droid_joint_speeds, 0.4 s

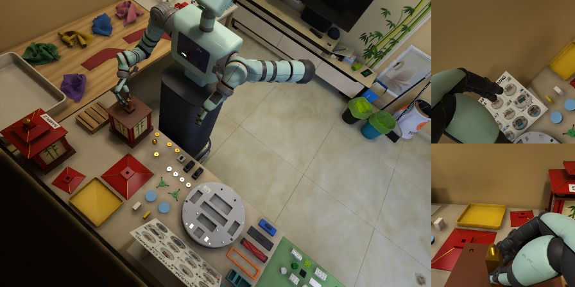R joints 3 22 -11 133 60 -87 83, 383 -119 261, 5 72 -69, 99 -15 -9, 8, tips 6 30 105, 19 49 106, 4 51 107. L joints 11 127 19 123 131 -74 67, 365 294 555, 1 0 -100, -100 -1 -1, 81, tips 13 10 103, 18 -89 104, 3 -90 105. Torso joints 354. Base. Camera 897 528 1320, -51 -15 -85, -59 78 22

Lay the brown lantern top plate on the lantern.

[-0.05, -0.02, -0.02, -0.05, -0.06, 0.10, -0.10, 1.00, 0.000, 0.000, 0.000, 0.000, 0.000, 0.000, 0.000, 0.000, 0.000, 0.00, 0.00, 0.00, 0.00, 0.00, 0.00, 0.00, 0.00, 0.000, 0.000, 0.000, 0.000, 0.000, 0.000, 0.000, 0.000, 0.000, 0.000, 0.000, 0.000, 0.000]
